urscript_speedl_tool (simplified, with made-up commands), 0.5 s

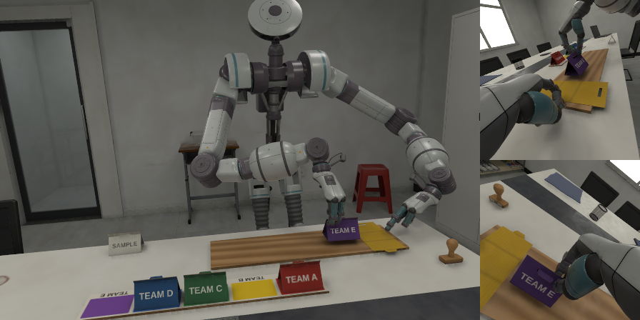R 306 465 1067, -1 99 12, 11 12 -99, 0, tips 21 48 153, 30 69 155, 5 68 155. L 583 551 1138, -41 91 8, 66 24 71, 0, tips 44 -96 117, 40 -136 149, 7 -50 80. Base. Camera 564, -1 21 98, 100 6 0

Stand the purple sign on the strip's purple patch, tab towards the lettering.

right: speedl(in_tool([-0.136, -0.004, -0.042, 0.00, 0.00, 0.00]), a=5)
right: rq_move(255)
right: set_thumb([0.000, 0.000, 0.000])
right: set_index([0.000, 0.000, 0.000])
right: set_middle([0.000, 0.000, 0.000])
left: speedl(in_tool([0.000, 0.000, 0.000, 0.00, 0.00, 0.00]), a=5)
left: rq_move(255)
left: set_thumb([0.000, 0.000, 0.000])
left: set_index([0.000, 0.000, 0.000])
left: set_middle([0.000, 0.000, 0.000])
set_base([0.000, 0.000, 0.000])
